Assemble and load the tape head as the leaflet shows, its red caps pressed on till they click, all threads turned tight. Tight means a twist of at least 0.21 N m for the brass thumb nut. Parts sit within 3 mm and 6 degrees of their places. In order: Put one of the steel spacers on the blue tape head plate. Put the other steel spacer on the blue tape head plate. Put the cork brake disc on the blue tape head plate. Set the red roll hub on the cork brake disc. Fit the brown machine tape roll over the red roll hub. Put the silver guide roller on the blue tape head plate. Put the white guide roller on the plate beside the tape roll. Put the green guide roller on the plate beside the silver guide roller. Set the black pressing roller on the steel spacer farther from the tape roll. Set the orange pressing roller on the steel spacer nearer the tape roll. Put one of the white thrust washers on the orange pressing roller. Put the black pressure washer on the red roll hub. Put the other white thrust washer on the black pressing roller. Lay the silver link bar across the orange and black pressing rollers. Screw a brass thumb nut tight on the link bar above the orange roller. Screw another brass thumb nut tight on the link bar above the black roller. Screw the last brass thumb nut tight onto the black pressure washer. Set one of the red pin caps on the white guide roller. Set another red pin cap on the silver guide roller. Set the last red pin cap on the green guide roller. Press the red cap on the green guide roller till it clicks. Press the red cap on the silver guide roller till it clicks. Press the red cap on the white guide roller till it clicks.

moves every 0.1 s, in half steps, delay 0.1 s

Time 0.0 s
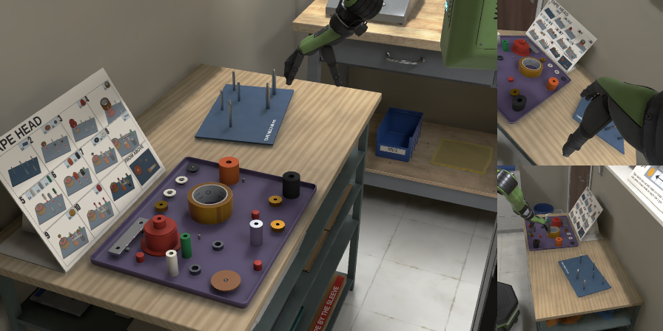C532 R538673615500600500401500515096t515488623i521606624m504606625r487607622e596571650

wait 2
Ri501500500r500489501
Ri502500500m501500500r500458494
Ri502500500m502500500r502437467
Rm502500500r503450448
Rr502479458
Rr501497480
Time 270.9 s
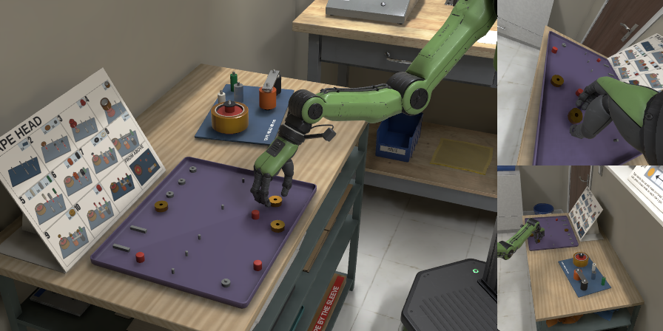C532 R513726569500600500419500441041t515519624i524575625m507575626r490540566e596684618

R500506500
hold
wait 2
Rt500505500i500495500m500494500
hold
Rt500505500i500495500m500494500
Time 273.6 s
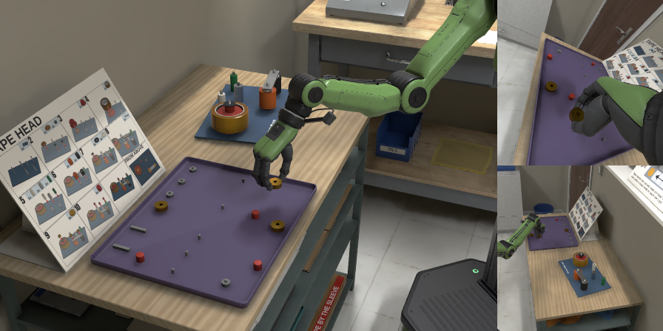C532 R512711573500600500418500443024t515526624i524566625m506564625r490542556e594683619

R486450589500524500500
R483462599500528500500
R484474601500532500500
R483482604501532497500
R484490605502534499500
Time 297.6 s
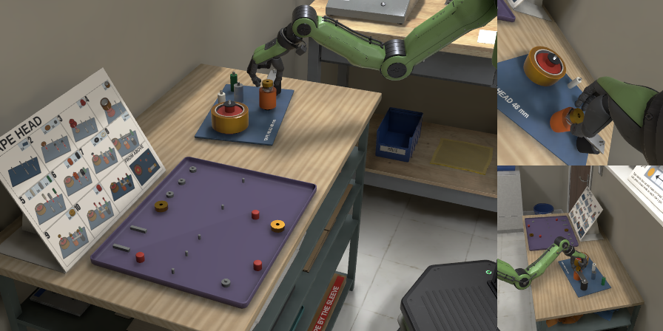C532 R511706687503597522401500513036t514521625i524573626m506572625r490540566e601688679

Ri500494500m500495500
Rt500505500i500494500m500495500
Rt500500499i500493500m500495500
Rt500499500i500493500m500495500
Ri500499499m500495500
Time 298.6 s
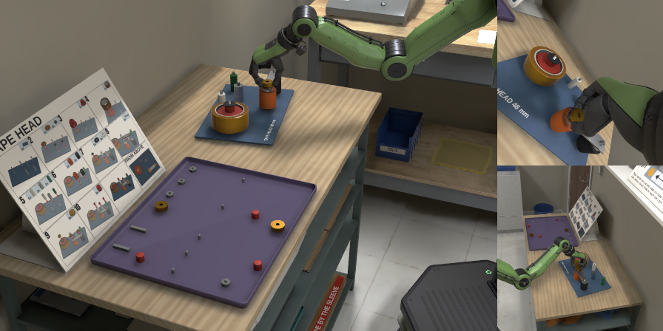C532 R511707687503597522401500513024t515525624i524564626m506564625r490540563e601688679

Rr500500497
Rr500500497
hold
Rt502523493i498486496m499490496r500501497
Rt503528491i497484495m499488495
Rt503529490i497483494m499487494r500501498
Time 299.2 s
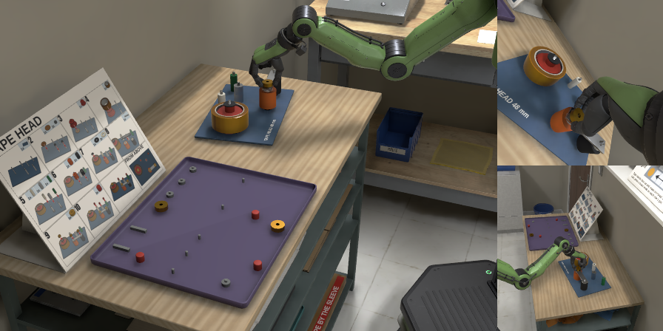C532 R511707687503597522401500513023t515526624i524564626m506564625r490541558e601688679

Rt502521494i498487496m500491496r500501498
Rt502520494
Rr500501499
Rt502523493i497486496m500490496
Rt502526491i497485495m500489495
R500500500500502500500t502525492
R501500502492512501500t502520494i498487496m500491497
R501498502484524502500
R501500504483530505500m500491496
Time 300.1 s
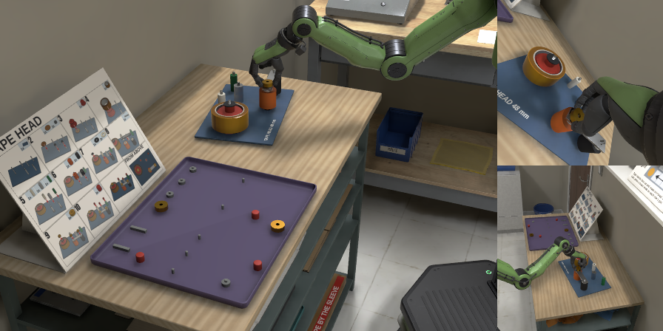C532 R511707687504598518402500519023t514526624i524564626m506564625r490543556e600688679

R501500504481532506500t504523493i498486495m500489495
R502500506481532506500t506526491i498485495m500488495
R502500506483530507500t508529490i497484494m499486494
R503498503489518504500t510529490
hold
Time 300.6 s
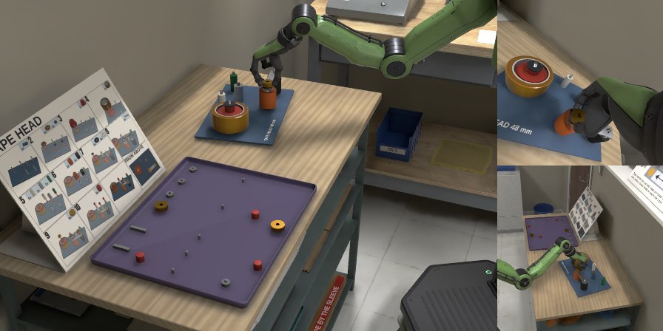C532 R511707687500600501411500545022t509526624i525562626m507565625r490543556e601688681

R501498502500502500500t512528490
hold
hold
Rt513529490
hold
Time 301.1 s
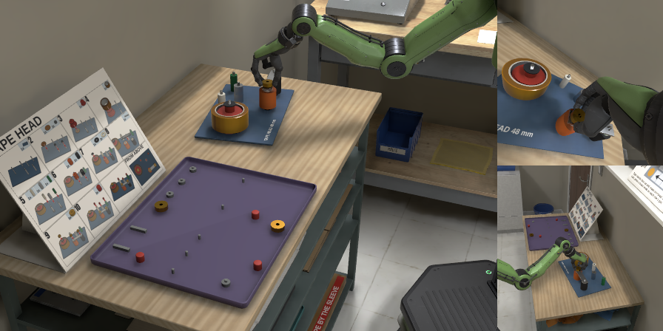C532 R511707687500600500411500545022t510526624i525562626m506564625r490543556e601688681

hold
hold
R503500503493514505500t514529489i496484494
R503500503486524508500
R504500505485528510500
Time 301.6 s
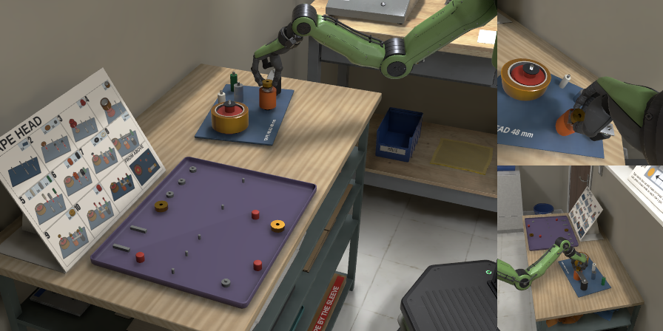C532 R511707687497600496415500552023t512526624i525563626m506564625r490543556e601688681

R504500505483530511500
R506500504482530514500
R506500504484528513500
R504500505490518508500t515529489
R503500503
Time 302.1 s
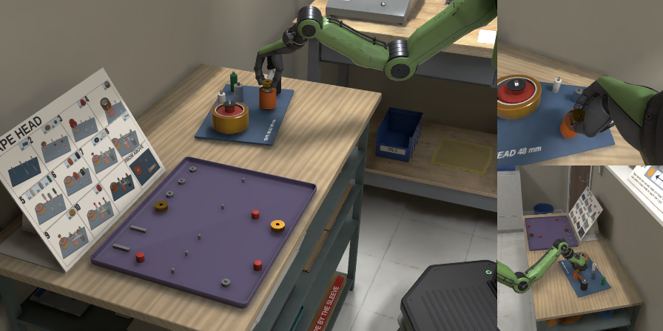C532 R511707687485598485428500569023t511526624i524563626m506565625r490543556e604691683

hold
Rt505528490
hold
hold
Rt503528490
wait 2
R505500502493510505500
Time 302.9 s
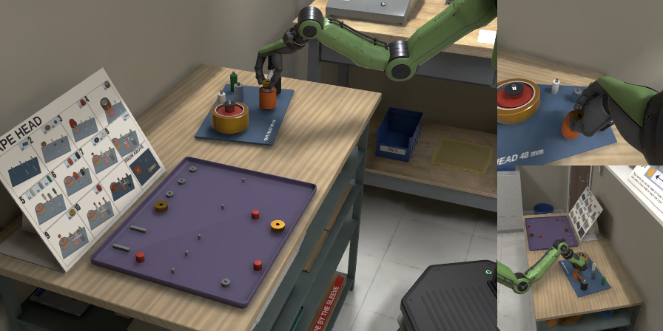C532 R511707687484597484429500570022t519526624i524563626m506565625r490543556e605691683

R506500504488516509500
R508502503489518511500t503528490
R508502503491514510500
R506502504493510505500
R505502502
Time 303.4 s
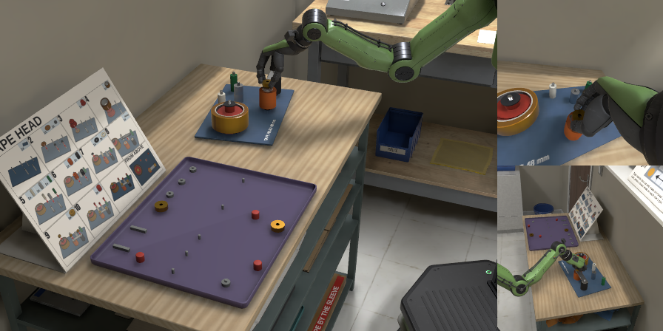C532 R511706687473594479438500578023t517526624i524562626m506566625r490543556e608693684

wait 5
R503498501500500500500
hold
Rt504529490i498486495
hold
Rt502518495i498491497m500491497
Rt501503500i499499500m500498500
Rt500499500i499501500m500501500
Rt501498500i500503500m499502500
Rt500497499i500503499m500503499
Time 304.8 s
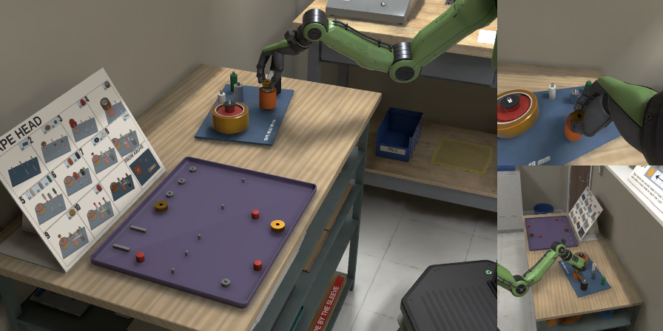C532 R511706687473594479438500578027t516524624i524564626m507567625r490543556e608693684

R500500500t500495500i500508500m500506500r500499502
Rt499497500i500509499r500499505
Rt499500500i500505500m500502501r500498506
Rr500499506
Rr500499505
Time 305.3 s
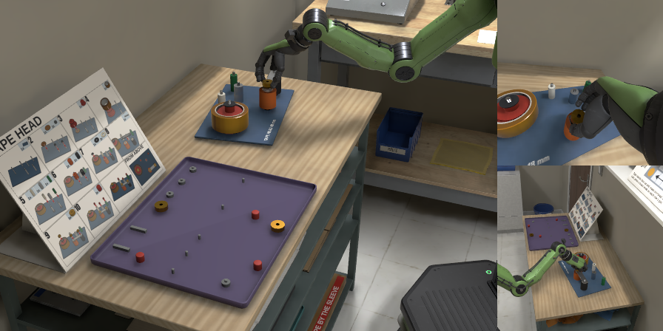C532 R511706687473594479438500579038t515520624i524573625m507573625r490541561e608692684

hold
Rr500500502
hold
hold
R502500499509488494500
R501502497517476489500
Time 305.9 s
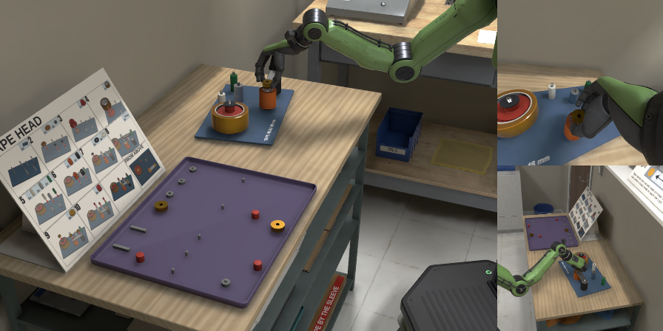C532 R511706687474594479437500578037t515521624i524573625m507572625r490540566e607692684

R499502496521470487500
R496500495521470487500
R496498495521470487500
R496500495521470487500
R497500497519470488500
